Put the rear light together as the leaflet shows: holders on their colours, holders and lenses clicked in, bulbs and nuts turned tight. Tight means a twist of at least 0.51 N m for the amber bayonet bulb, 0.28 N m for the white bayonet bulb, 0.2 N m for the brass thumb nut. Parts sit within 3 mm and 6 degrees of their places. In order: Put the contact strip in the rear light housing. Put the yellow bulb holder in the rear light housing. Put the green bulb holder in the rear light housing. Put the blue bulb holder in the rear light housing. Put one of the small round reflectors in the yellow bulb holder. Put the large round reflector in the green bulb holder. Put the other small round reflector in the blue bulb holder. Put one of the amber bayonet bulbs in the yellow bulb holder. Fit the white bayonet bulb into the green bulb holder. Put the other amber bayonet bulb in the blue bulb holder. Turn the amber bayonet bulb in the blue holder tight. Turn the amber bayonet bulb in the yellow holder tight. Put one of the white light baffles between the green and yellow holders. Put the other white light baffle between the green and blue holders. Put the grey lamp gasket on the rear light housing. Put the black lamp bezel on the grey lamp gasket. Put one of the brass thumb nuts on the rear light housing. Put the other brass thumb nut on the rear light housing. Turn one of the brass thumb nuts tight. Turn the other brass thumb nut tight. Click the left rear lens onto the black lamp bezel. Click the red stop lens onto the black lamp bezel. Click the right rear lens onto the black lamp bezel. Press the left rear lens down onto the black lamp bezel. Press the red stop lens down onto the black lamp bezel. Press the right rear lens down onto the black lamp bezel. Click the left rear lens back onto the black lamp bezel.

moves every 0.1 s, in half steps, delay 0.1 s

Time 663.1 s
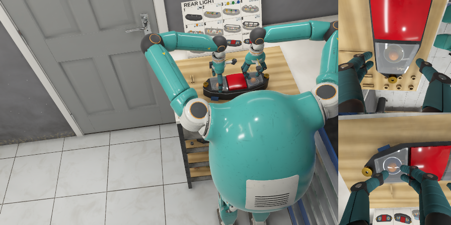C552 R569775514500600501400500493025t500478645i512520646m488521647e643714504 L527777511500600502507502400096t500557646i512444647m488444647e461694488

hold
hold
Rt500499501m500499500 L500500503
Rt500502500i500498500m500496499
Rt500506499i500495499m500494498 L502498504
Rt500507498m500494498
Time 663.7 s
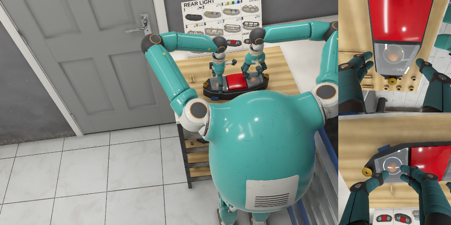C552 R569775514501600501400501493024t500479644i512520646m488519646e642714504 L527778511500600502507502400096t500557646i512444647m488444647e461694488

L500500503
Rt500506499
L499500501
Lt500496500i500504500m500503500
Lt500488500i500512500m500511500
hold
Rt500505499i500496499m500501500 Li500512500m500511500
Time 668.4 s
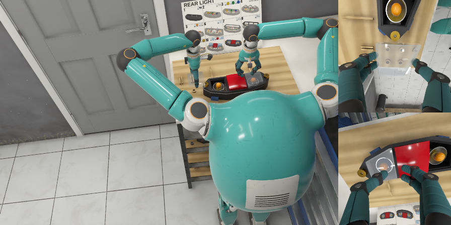C552 R560770514500600501401500511028t500477646i512522647m488521646e636711506 L497765509500600501507501400073t500546645i512457647m488457647e439692468

R412502494500548500500e413490511 L413496493e460508441
R413502493500548500500 L415496494e468506443
R413504493499548501500 L428496495
R418506494499546501500 L446498496
R439514495500536500500 L472502498499500501500
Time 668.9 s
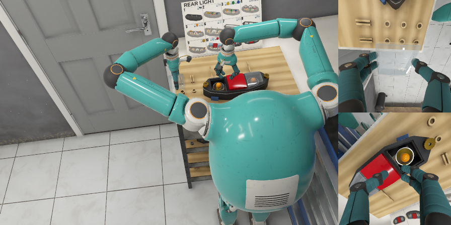C552 R536770512501600500416501554028t500477645i512522647m488521646e612710508 L475763508500600501507501400073t500546645i512457647m488457647e428695452

R462522497500522500500
R482518499501510501500 L501500501
R494506500501504501500
hold
hold
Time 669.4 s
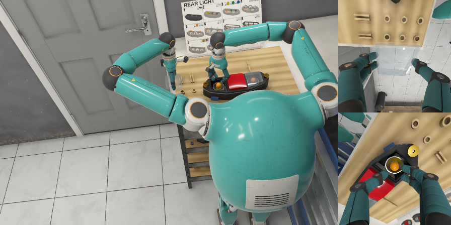C552 R528773512501600500425500566028t500477645i512522647m488521646e602711508 L473763507500600500507500400073t500546645i512457647m488457647e427696450

hold
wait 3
R503512500
R507524501
R504530501
R501530501
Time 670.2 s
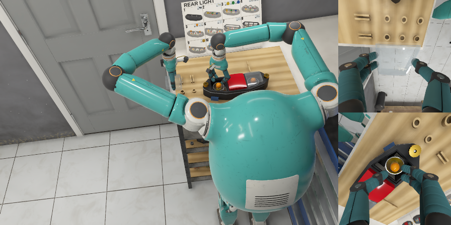C552 R529776512501600500425500566028t500477645i512522647m488521646e602713508 L473763507500600500507500400073t500546645i512457647m488457647e427696450

R500528500
R500524500
R500520500
R500516500
R500510500
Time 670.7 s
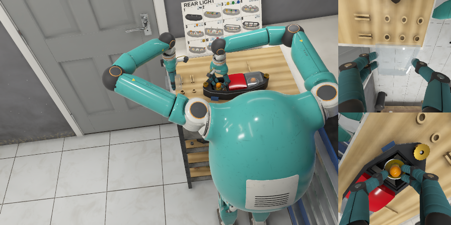C552 R529783512501600500425500566028t500477645i512522647m488521646e602717509 L473763507500600500507500400073t500546645i512457647m488457647e427696450

hold
hold
Rm500501501
Rt500499501
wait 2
Rm500502501
Rt500504500i500495499m500496500
Rt500505500i500494499m500495500
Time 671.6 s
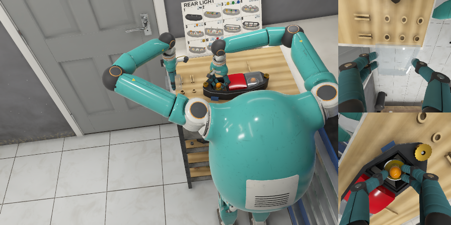C552 R529783512501600500425500566027t500477645i512522647m488521647e602717509 L473764507500600500507500400073t500546645i512457647m488457647e427696450

Rt500505500i500494500
Ri500498500m500499500
Rt500504498i500497499m500497499
Rt500507497i500494498m500495498
Rt500507497
Rt500508497i500492497m500494498
Rt500509497i500491497m500493498
Rm500494498
hold
Rt500509497
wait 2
R500498500
R500496500
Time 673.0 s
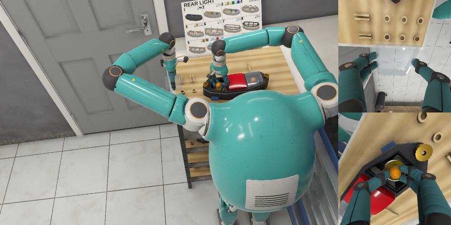C552 R529784512501600500425500566015t500483645i512517646m488514646e602717509 L473763507500600500507500400073t500546645i512457647m488457647e427696450

R500496500
hold
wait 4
R500500497
R501500499
hold
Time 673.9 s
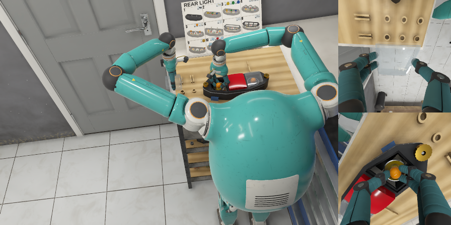C552 R529783512501600501425500566015t500483645i512517646m488514646e602717509 L473763507500600500507500400073t500546645i512457647m488457647e427696450

R500498500
R499498499
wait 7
R500498500
R500496500
hold
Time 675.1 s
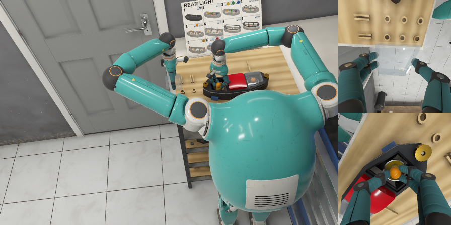C552 R529783512501600500425500566015t500483645i512517646m488514646e602717509 L473764508500600500507500400073t500546645i512457647m488457647e427696450

R500496500
hold
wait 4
R500502500
R500504500e500494500
R500504500
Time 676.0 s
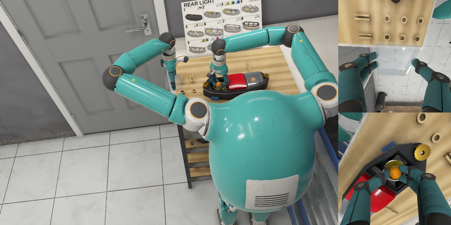C552 R529783512501600500425500566015t500483645i512517646m488514646e602717509 L473763507500600500507500400073t500546645i512457647m488457647e427696450

R500504500
R500504500
R500504500
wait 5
Rt500505498i500495498m500498499
R500498500t500499500i500499500m500499500
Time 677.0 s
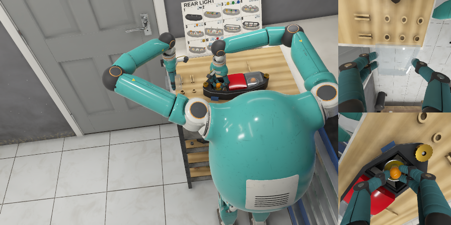C552 R529784512501600500425500566017t500483645i512517646m488515646e602717509 L473764507500600500507500400073t500546645i512457647m488457647e427696450

Rt500498500i500502500m500502500
Rt500497500i500503500m500503500
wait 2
R500498500m500502500
R500494500
R500484500t500499500
R500474500m500502500
R500468500
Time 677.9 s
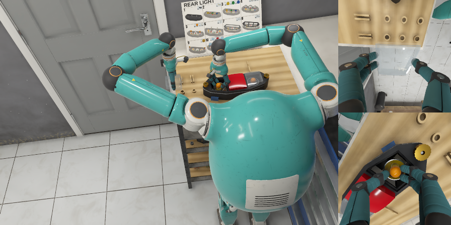C552 R529782512501600500425500566023t500480645i512520646m488519646e602716509 L473764507500600500507500400073t500546645i512457647m488457647e427696450

R501466501m500501500
R501468501m500501501
R500472500
R499484499
hold
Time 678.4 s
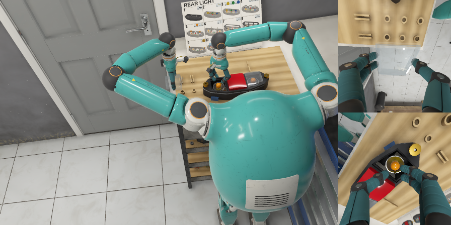C552 R529773512501600500425500566025t500479645i512520646m488521647e603711508 L473763507500600500507500400073t500546645i512457647m488457647e427696450

R500500500
hold
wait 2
R513500501500506500500t500491500i500509500m500508500
R528498502500514500500t500483500i500518500m500517500
R538496503500520500500t500476500i500524500m500524500
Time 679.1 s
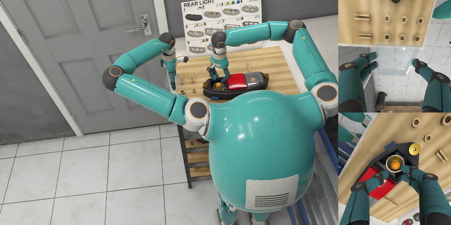C552 R530773512501600500426500567028t500477645i512521646m488522647e604711508 L473764507500600500507500400073t500546645i512457647m488457647e427696450

R543496504499524501500t500474500i500527500m500527500
R551496504499528501500t500481500e551488498
R557496504500530500500m500511499
R561494505499532499500
R564498505499534499500
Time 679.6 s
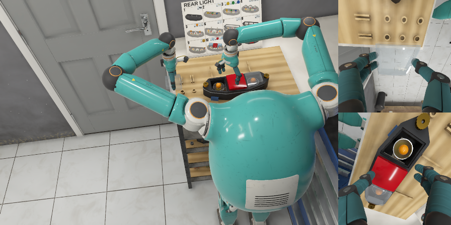C552 R543771513500600501444499583090t500446646i512553647m488553647e617708508 L473763508500600500507500400073t500546645i512457647m488457647e427696450

R564496505500536500500
R561494505500534500500
R561494505499534499500
R558496505499532499500
R550500505500526500500
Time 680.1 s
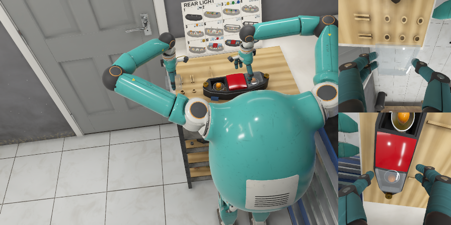C552 R560770514500600500474500597092t500445645i512554647m488554646e634707505 L473763507500600500507500400073t500546645i512457647m488457647e427696450

R541506503500522500500
R531510502499516499500
R521512501499512499500e517498494
R510508501
R503504500
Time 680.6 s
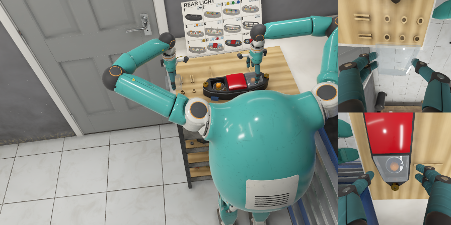C552 R570772515500600499493501600092t500445645i512554647m488554646e643707503 L473764507500600500507500400073t500546645i512457647m488457647e427696450

hold
hold
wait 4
R503508500
R504516498503500500500
R504520498
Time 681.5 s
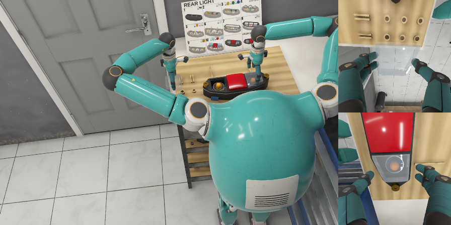C552 R571774515501600500493500600092t500445645i512554647m488554646e643707502 L473763507500600500507500400073t500546645i512457647m488457647e427696450

R501520499
R500520500
R500518500
R500510500
hold
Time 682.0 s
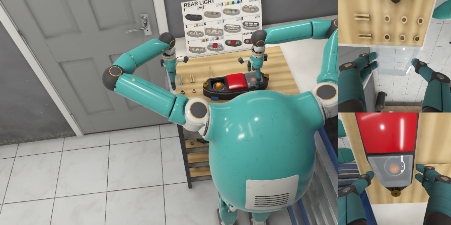C552 R572779514501600501493499600092t500445645i512554647m488554646e644710503 L473764507500600500507500400073t500546645i512457647m488457647e427696450

hold
Rt500507500i500496500m500495500
Rt500508500i500488500m500488500
Rt500506500
Ri500495500m500495500
Rt500497500
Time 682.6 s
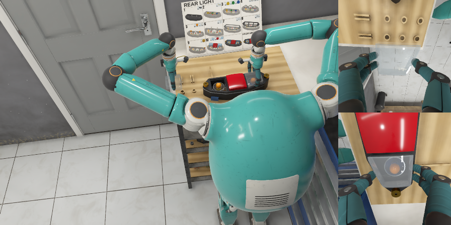C552 R572779514501600501493499600077t500451645i512545647m488545646e644710503 L473763507500600500507500400073t500546645i512457647m488457647e427696450

Rt500503500i500496500m500496500
Rt500511500i500491500m500491500
Rt500515499i500488499m500488499
hold
Rt500517499i500485499m500485499
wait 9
R499498499
hold
hold
hold
hold
hold
R500500500t500508500i500493500m500493500
Rt500501500i500500501m500500501
R500502500t500499500i500501500m500501500
Rt500497500i500502500m500502500
Rt500496500i500503500m500503500
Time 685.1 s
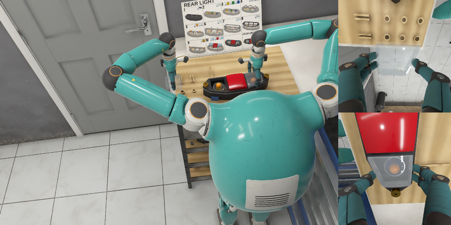C552 R572779514500600501493499600076t500451645i512544647m488544647e644710503 L473763507500600500507500400073t500546645i512457647m488457647e427696450

Rt500493500i500509500m500509500
R500500500t500495500
R500498500t500499500i500506499
R500486500
R500474500
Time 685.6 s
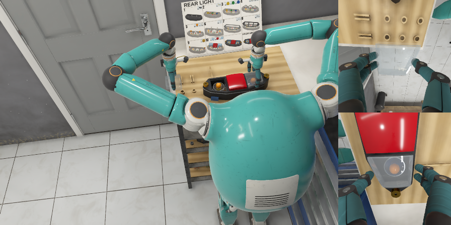C552 R572779514501600501493499600091t500445646i512552647m488552647e644711503 L473764507500600500507500400073t500546645i512457647m488457647e427696450

R500468500
R500470500
R500482500
hold
hold
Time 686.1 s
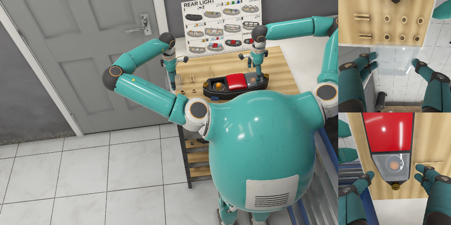C552 R571772514500600501493499600091t500446646i512553647m488553647e644707502 L473763507500600500507500400073t500546645i512457647m488457647e427696450

R520496502 L520500502
R544490506 L544500503
R568484506 L567502505
R584480507e571486457 L582502506
R592478507e573484448 L591502508
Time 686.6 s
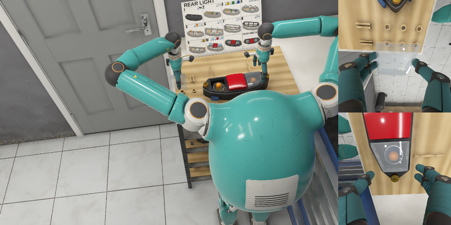C552 R580770515500600501493499600091t500446646i512553646m488553647e652707498 L481764508500600500507500400073t500546645i512457647m488457647e430695456

R595476510e573488442 L594502508503500500500
R595478510e566492441 L592504507
R596478508 L595504507e564484563
R596478508 L595504507e570484560
R595476510 L592504507e570488554
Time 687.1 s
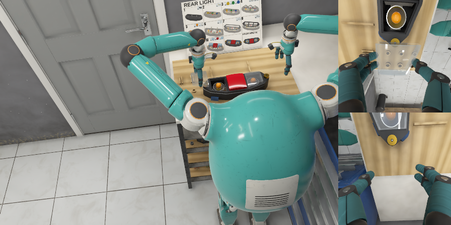C552 R606764517500600500493500600091t500446646i512553646m488553647e672703482 L507765510499600501507501400073t500546645i512457647m488457647e444691474

R594478508499502499500 L581518507503500500500
R587482507 L567532505
R564494508 L540538504
R540510504 L516542501
R517512502 L500526500
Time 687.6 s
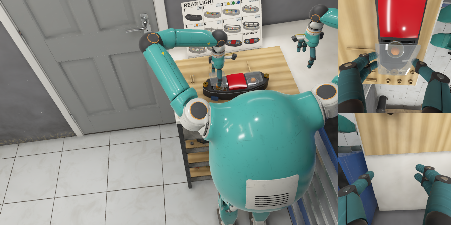C552 R630759519500600500494500600091t500446646i512553646m488553647e682703467 L527771512499600502507502400073t500546645i512457647m488457647e460691487

L499508499
hold
L500500500
R500500500
hold
hold
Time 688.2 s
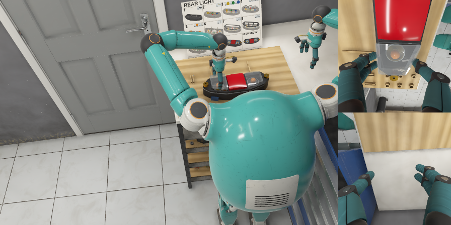C552 R632761519500600500494500600091t500446646i512553646m488553647e683703466 L527774512499600502507502400073t500546645i512457647m488457647e461693488

L499500499499502501500
L499500499496502504500
L500502500495502506500
L500502500494502503500
L500504497496502502500
L499506499
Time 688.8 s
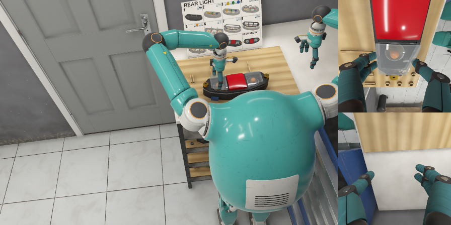C552 R632761519500600500494500600091t500446646i512553646m488553647e683703466 L527774512496600498505499400073t500546645i512457647m488457647e462693489

L500506500500500503500
L501506501
L503502503500500500500
L504500504
L504500504
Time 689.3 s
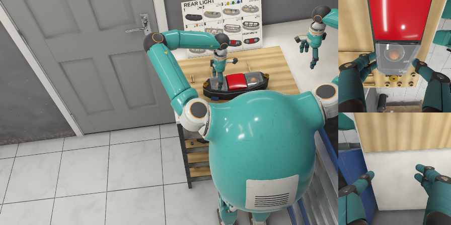C552 R632761519500600500494500600091t500446646i512553646m488553647e683703466 L527776512495600498505498400073t500546645i512457647m488457647e463694490

hold
L501502501501500499500
L501502501503500497500
L500504500504500496500t500469495i500527494m500526496
L499506499505500494500
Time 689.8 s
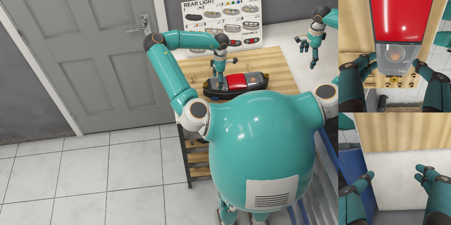C552 R632761519500600500494500600091t500446646i512553646m488553647e683703466 L528776512497600499506499400073t500547645i512457646m488457646e463694490

L499506499505500494500e491494492
L499504499504500496500e493494493
L500502497506502497500
L500504497
L499502499501500499500
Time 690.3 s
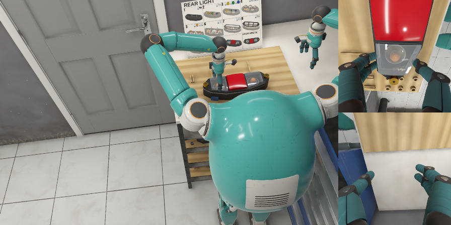C552 R632761519500600500494500600091t500446646i512553646m488553647e683703466 L527777512500600504505504400073t500547645i512457646m488457646e461694488

hold
hold
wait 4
L500504500
L500510500
L500512500
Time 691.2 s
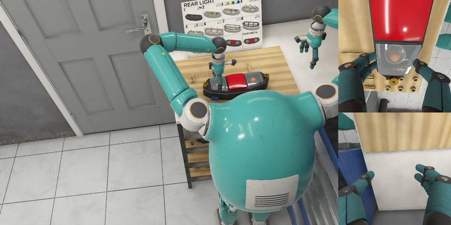C552 R632761519500600500494500600091t500446646i512553646m488553647e683703466 L527778512501600504505504400073t500547645i512457646m488457646e460694488

L500514500
L499516499
hold
Li500526496
hold
hold
Lt500470495m500525496
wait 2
L499510499t500475497i500523497m500522497
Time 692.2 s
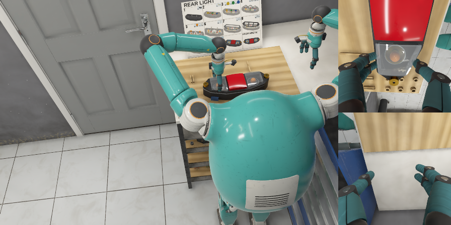C552 R632761519500600500494500600091t500446646i512553646m488553647e683703466 L527778512501600503505503400073t500547645i512457646m488457646e460694488

L499508499t500478498i500520498m500519498
L500504500t500481498i500518498m500517498
L499502499t500482499i500517499m500516499
Lt500483499i500516499m500515499
L500502500
Lt500484499
Lm500514498
hold
hold
L499500499
L499498499
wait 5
L500500500t500492500i500508500m500507500
L500502500t500499500i500500501m500500501
Lt500501500i500498500m500498500
Lt500503500i500498500m500498500
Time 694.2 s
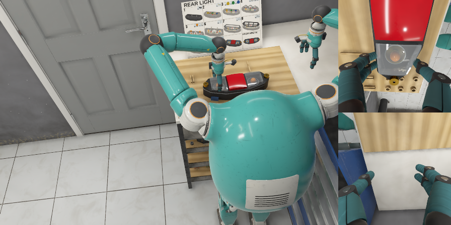C552 R632761519500600500494500600091t500446646i512553646m488553647e683703466 L527778512501600504505504400075t500548645i512456647m488456647e460694488

Lt500504500i500497499m500497499
Lt500508500i500492500m500491500
Lt500505500i500492500
L500498500t500502500
L500486500
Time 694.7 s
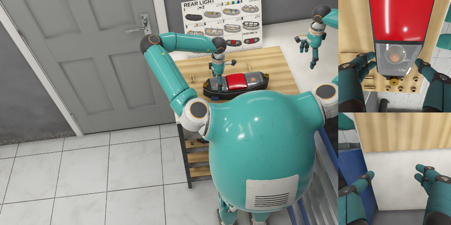C552 R632761519500600500494500600091t500446646i512553646m488553647e683703466 L527778512501600504505504400090t500556645i512449647m488448647e460694488

L500472500
L500466500
L500468500
L500482500
L500494500
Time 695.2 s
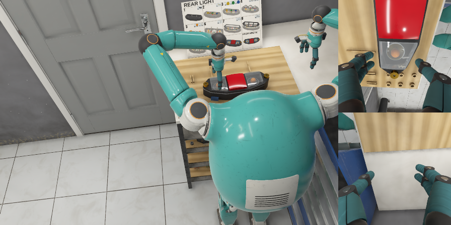C552 R632761519500600500494500600091t500446646i512553646m488553647e683703466 L527771512501600504505504400092t500555645i512446647m488446647e459691486

hold
hold
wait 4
L493482499
L482466499500496500500
L452468499500490500500e462484464
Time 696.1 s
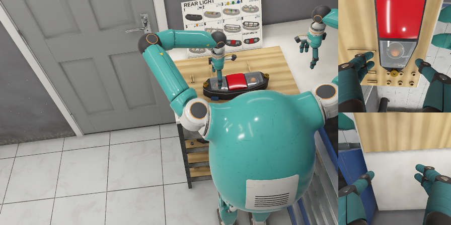C552 R632761519500600500494500600091t500446646i512553646m488553647e683703466 L526769512501600504505504400092t500555645i512446647m488446647e458691485

L421482497497488500500e442492451
L404490495497486500500
L402492493497484500500
L401490495499482501500
L402490496499484501500
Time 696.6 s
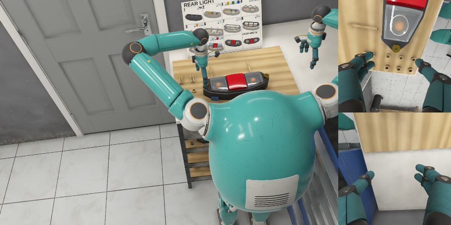C552 R632761519500600500494500600091t500446646i512553646m488553647e683703466 L506763511501600503517503402092t500555645i512446647m488446647e443690472

L402492496496484502500e451510438
L402492496496484502500e457512438
L405490496499484501500e464514442
L411494496499484501500e468516446
L426492497499488501500e479510458
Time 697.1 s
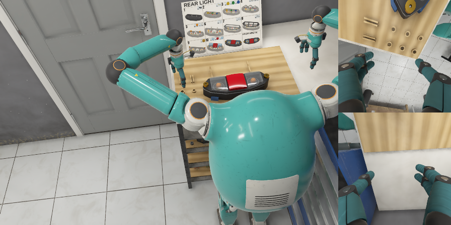C552 R632761519500600500494500600091t500446646i512553646m488553647e683703466 L479761509500600501532501405092t500555645i512446647m488446647e429694454

L448494498499492501500e488506472
L470496500
L492502500499498501500
hold
L503500500500500500500
